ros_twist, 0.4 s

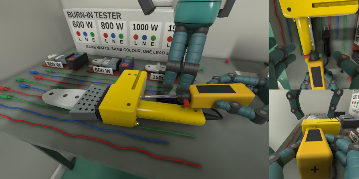R 394 -118 87, -6 99 -16, 100 6 0, 35, tips 0 -25 144, 12 27 146, -12 27 146. L 393 -21 127, -1 -1 -100, 99 -13 -1, 74, tips 0 46 146, 12 -45 146, -12 -45 146. Base. Head 14 40. Camera 191 20 244, 75 18 -64, 23 -97 0

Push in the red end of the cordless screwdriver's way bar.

right_twist: {linear: {x: 0.000, y: 0.000, z: 0.000}, angular: {x: 0.00, y: 0.00, z: 0.00}}
right_gripper: {position: 0.020}
right_thumb: {thumb_x: 0.000, thumb_y: 0.000, thumb_z: 0.000}
right_index: {index_x: 0.000, index_y: 0.000, index_z: 0.000}
right_middle: {middle_x: 0.000, middle_y: 0.000, middle_z: 0.000}
left_twist: {linear: {x: -0.011, y: -0.048, z: 0.000}, angular: {x: 0.00, y: 0.00, z: 0.43}}
left_gripper: {position: 0.074}
left_thumb: {thumb_x: 0.000, thumb_y: 0.000, thumb_z: 0.000}
left_index: {index_x: 0.000, index_y: 0.000, index_z: 0.000}
left_middle: {middle_x: 0.000, middle_y: 0.000, middle_z: 0.000}
cmd_vel: {linear: {x: 0.000, y: 0.000}, angular: {z: 0.000}}
head: {pan: 0.00, tilt: 0.00}
